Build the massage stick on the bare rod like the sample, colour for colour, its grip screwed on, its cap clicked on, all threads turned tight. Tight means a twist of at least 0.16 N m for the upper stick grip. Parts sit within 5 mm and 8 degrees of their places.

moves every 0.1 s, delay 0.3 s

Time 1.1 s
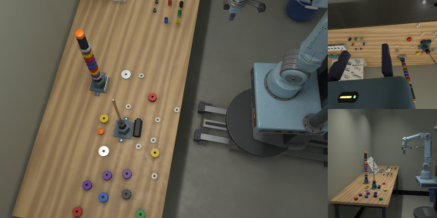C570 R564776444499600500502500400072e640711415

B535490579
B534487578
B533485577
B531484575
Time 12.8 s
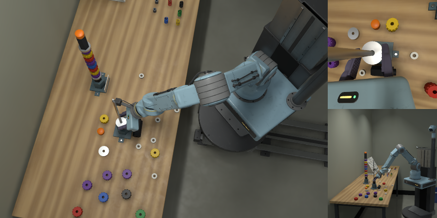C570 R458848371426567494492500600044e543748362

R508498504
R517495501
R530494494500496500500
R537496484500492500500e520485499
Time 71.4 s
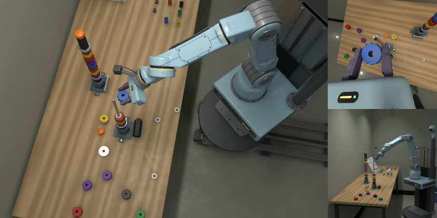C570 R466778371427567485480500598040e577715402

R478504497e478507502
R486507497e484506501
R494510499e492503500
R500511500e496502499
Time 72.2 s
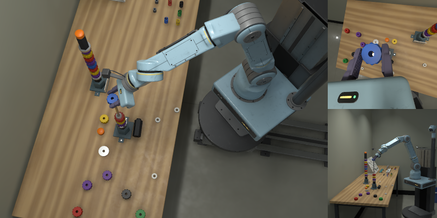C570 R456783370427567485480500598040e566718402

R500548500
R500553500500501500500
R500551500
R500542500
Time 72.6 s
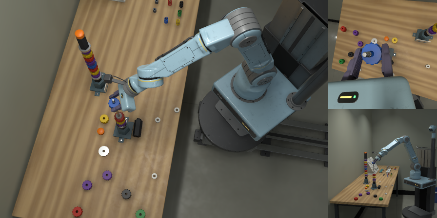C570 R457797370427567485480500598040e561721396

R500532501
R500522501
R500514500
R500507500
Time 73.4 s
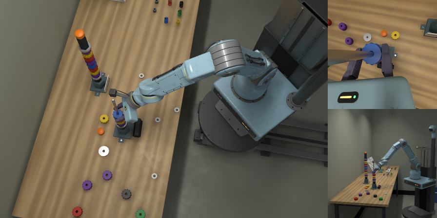C570 R457822370427567486480500598040e553730380

R507498504
R515498504500500500484
R527505506500499499500
R535517507500498498500e510495497
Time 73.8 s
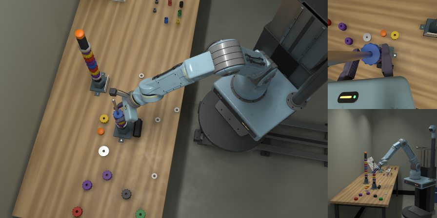C570 R457822371427567486481500598050e554730380

R537530509501498497500e502501494
R534538508501497497500
R533542508501496496500
R533543508501496495500
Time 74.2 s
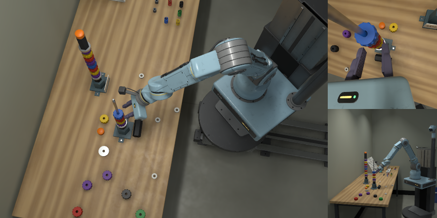C570 R469826374428568484479500598034e557728379

R533543508501496495500
R533543507501496496500
R531543507501496496500
R528540506501497497500
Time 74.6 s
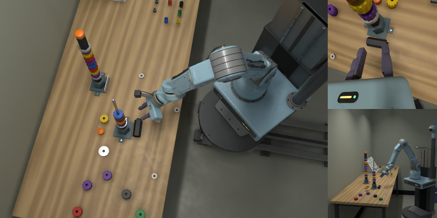C570 R484844378434573482473500596034e551735373

R520531504500498498500
R512521502500499498500
R505510501500499499500
Re497502502
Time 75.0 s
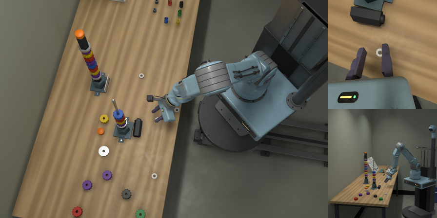C570 R497862381438576480468500595034e541747366

hold
hold
R496502499
R494506499
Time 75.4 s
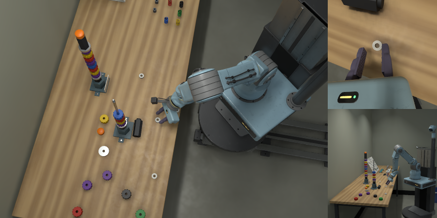C570 R499866381439577479467500594034e539749366

R493511498
R494513498
R496512498
R498509499
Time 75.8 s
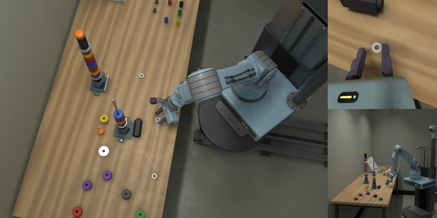C570 R497868381439577479467500594034e537752365

R500505500
hold
hold
R500500500500500500478
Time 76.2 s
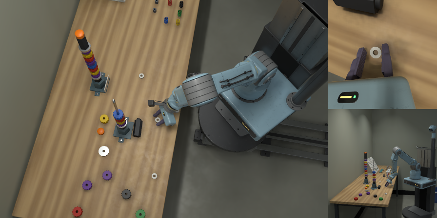C570 R495872380439577479467500594034e534756364

hold
hold
hold
hold
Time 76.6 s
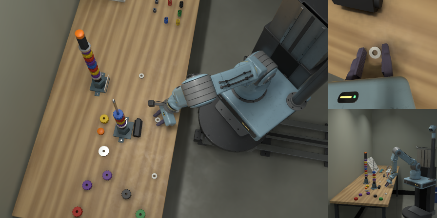C570 R496872380439577479467500594031e534756364

hold
R500498500
R500492500
R499483500
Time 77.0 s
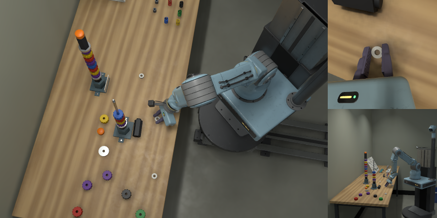C570 R496872380439577479467500594023e534756364

R495469498500502500500
R490456496500503500500
R487450494500503500500
R485448494500503500500e539457525
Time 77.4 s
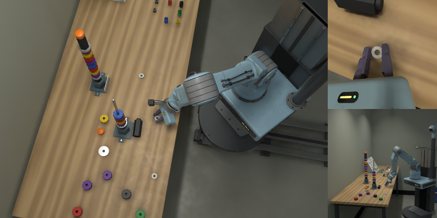C570 R495867380439577479467500595023e539748366

R484448494501504500500e538462527
R485448493501505500500
R485449493500505500500
R484448494500505500500
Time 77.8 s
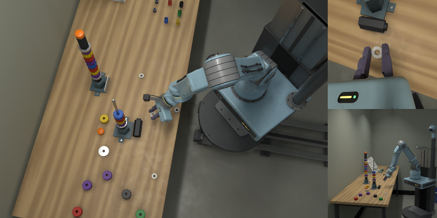C570 R489845377438576482472500596023e556730376

R483449495500505500500
R483449494500505500500
R483449494500505500500
R483448494500505500500
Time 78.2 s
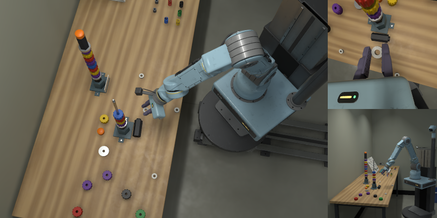C570 R483823374437577487479500598023e568720388

R482450494500505500500
R480451494500504500500
R478454493500503500500
R476457494500503500500
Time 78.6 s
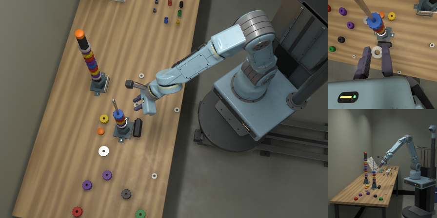C570 R475801372436577491487500599023e573716398

R479469495e492503494
R485482496500501500500
R492492497
hold
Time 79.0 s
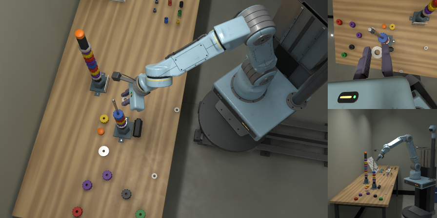C570 R466781369436577494492500600023e571717398

hold
hold
R493500501
R487501500
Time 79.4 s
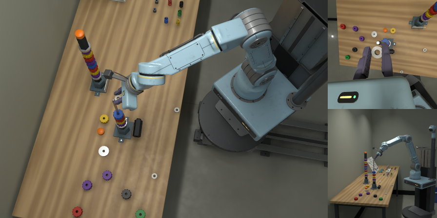C570 R463778368436577495492500600023e570717397

R487505500
R492508500
R497511500
R500513500
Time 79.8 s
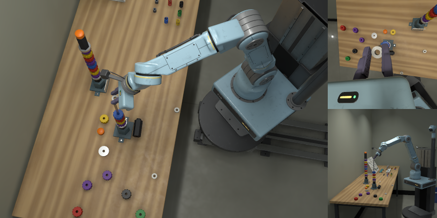C570 R459779368436577495492500600023e567719397

R500516500
R500520500
R500531500
R500541500
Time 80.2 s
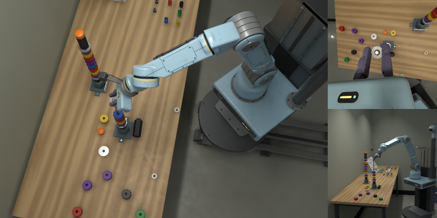C570 R458785368436576495492500600023e565720396

R499548500
R500548500
R501541500
R500531500
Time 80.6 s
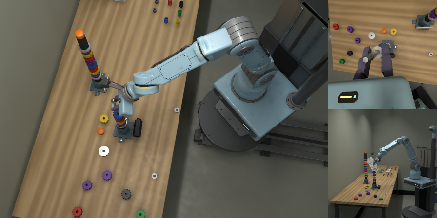C570 R458801368436577495492500600023e560723392

R500521500
R500514500
hold
hold
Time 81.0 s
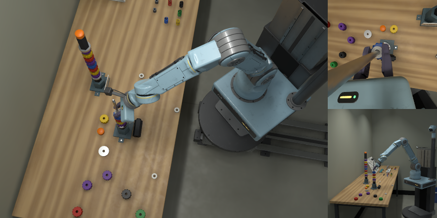C570 R458816368436577495492500600023e555727386

R500500500
hold
R500500500500501500510
R500500502500501500509
R501500503500500500500
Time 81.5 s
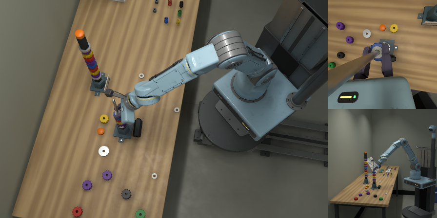C570 R458817368436577495492500600023e554728385

R508497503
R518496502500500500520
R532499498500498500500
R540505493500496501500
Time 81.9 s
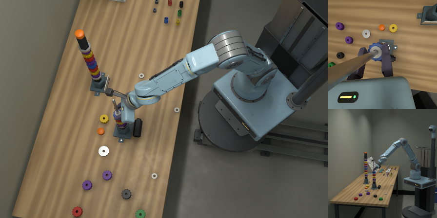C570 R459817369436577495492500600032e555727385

R532519482500494502500
R517533470499493502500
R499540464499491502500
R488539463499490503500e475528469
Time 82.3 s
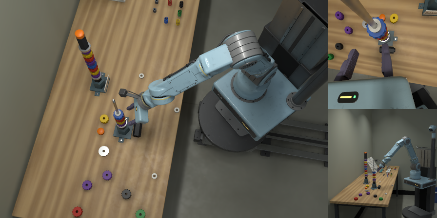C570 R473819366435575491487500599052e565724379

R480537463499489503500
R475534463499489503500
R471532462499489503500
R469531463499489503500
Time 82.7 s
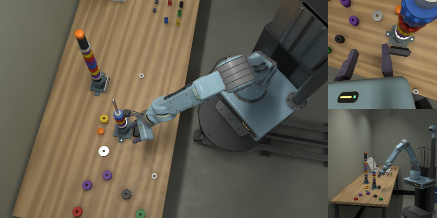C570 R470836350434573481473501596052e556736365

R468528465499489503500
R466527466499489503500
R465526466499491503500
R466524469499493502500
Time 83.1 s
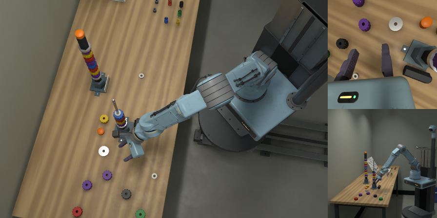C570 R458850334435570469458500591052e543751358

R474518476499495502500
R482511486499497501500
R492505493
R497501499
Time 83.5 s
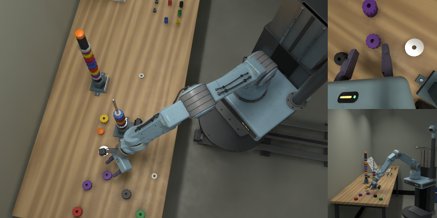C570 R445860321437568462448500585052e531766357

hold
hold
R496505498
R493512495
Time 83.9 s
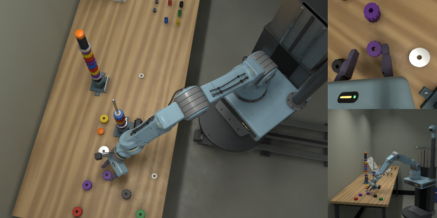C570 R443862319437567461447500585052e529769358

R494518496
R496519498
R498517499
R499514499
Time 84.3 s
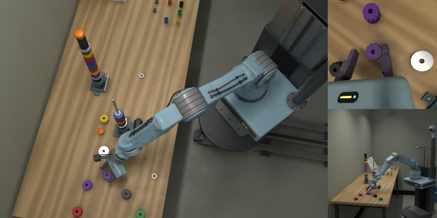C570 R441866317437567461447500585052e527774357

R501508500
hold
hold
R500500500500500501478
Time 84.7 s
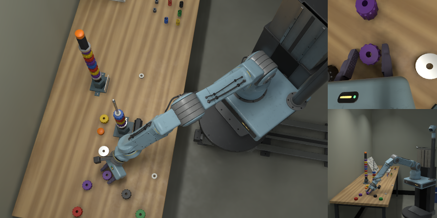C570 R440872317437567461447500585052e527779355

hold
R500500500500500500500
hold
hold
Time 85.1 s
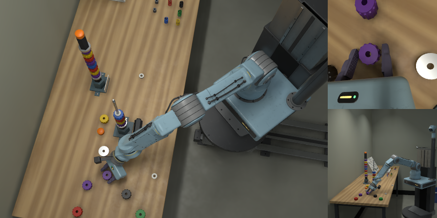C570 R440872317437567460447500585040e527779354

hold
R500499500
R500493500
R502484500e501485508
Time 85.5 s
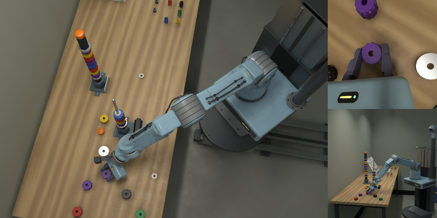C570 R440872317437567461447500585039e527779354

R510471503500501500500
R518462507
R525458510500502500500
R526458514500503499500
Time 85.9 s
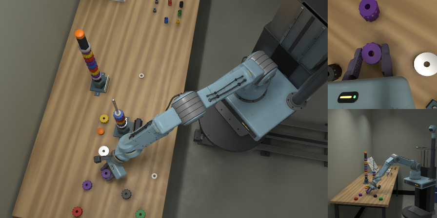C570 R442865318437567461447500585039e529772356

R527459516500503499500
R526459519500503500500
R525459519500504500500
R524459521501504500500
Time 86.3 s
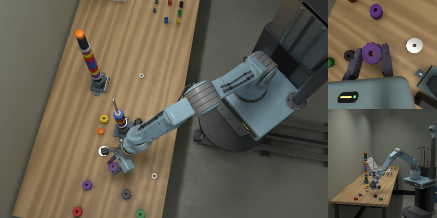C570 R453847323436567463450500587039e540753359

R523458523501504500500
R520459525500504500500
R518459526500504500500
R516458529500504500500
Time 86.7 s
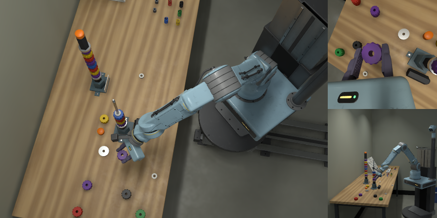C570 R463829332433567467455500589039e553737365

R513458530500504500500
R510460531500504500500
R506464529501503500500
R503467527501503500500
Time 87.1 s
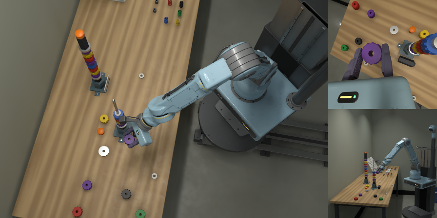C570 R470811345431566470460500592039e565724380

R500471525500503500500
R498475522
R497478519500501500500
R496478519500502500500
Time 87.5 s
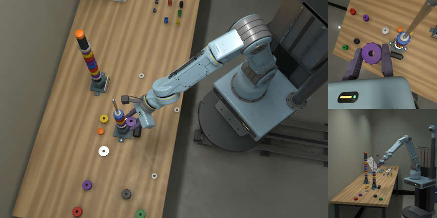C570 R472797357430567474465500594039e571717396

R494478519
R491477519500501499500
R490477519500501499500
R490480514500501500500
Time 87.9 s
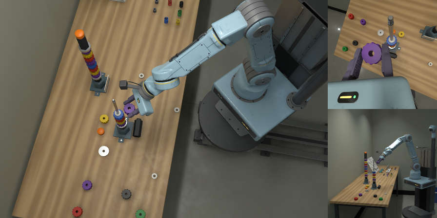C570 R470787365430567475467500594039e572715408

R491484510
R495491505
hold
hold
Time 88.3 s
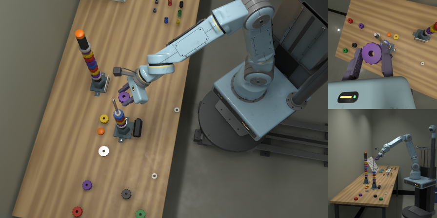C570 R465778372430567476468500595039e572715414

hold
hold
R492500498
R484500496e484506503
R480503494e478509505
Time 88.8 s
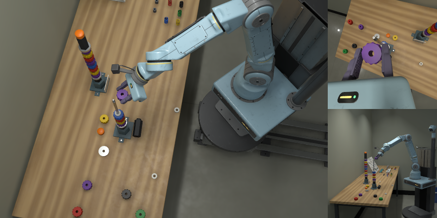C570 R465777372430567476468500595039e572715414

R480504495e478509504
R487507497e485506501
R496511499e493503499
R501513500
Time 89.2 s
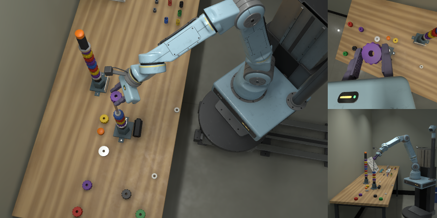C570 R457779370430567476468500595039e564718415

R500516500
R500525500
R500533500
R500536500500501500500
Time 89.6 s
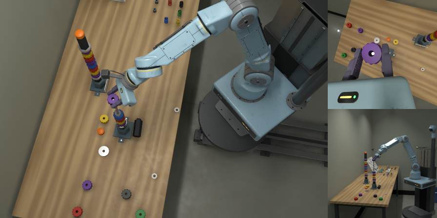C570 R456784370430567476468500595039e561720414

R500535500
R500534500
R499533501
R500531500
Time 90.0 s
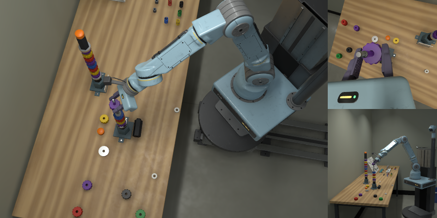C570 R456799369430567477469500595039e558722407

R500524500
R500517501
R500509501
hold
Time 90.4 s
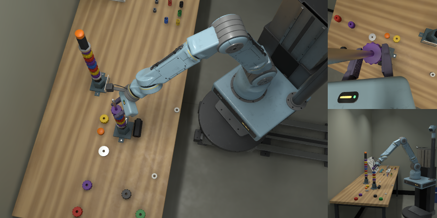C570 R456812369430567477469500595039e554725395

R500500500
hold
hold
R500499501499500500511
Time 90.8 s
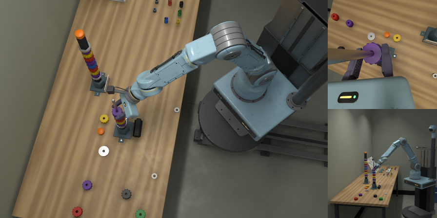C570 R456814369430567477469500595039e554726392

R501499503
R507498505
R516497505500500500484
R528501499500498500500
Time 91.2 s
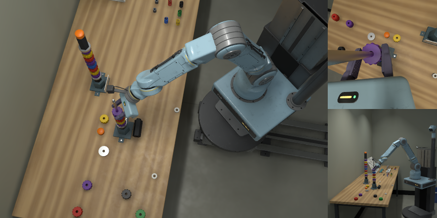C570 R456814370430567476469500595051e554726393

R537509489500496500500
R535520476500495500500
R529528466500494500500
R523534461501492500500
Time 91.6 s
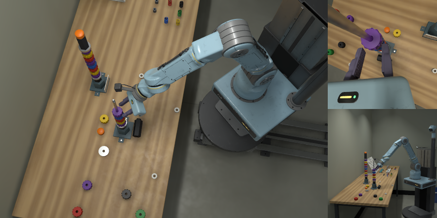C570 R467815370430567474466501594035e561723390

R521535460500491500500
R519535460500490500500
R518536460500490500500
R517536459500490500500
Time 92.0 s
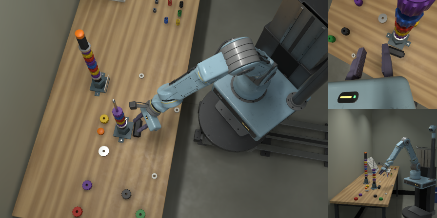C570 R479828354433567467456500590035e561728375

R517537459500490499500
R516537461500491500500e490527471
R515538461500491500500e491529471
R513537463500492500500
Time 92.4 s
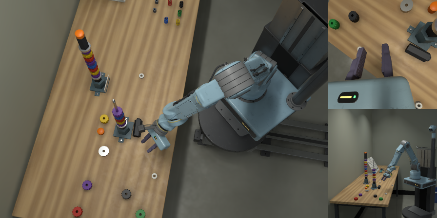C570 R486844336439567458443500582035e558738360

R512536467499494500500
R509529476499496500500
R506519486500497500500
R503509493
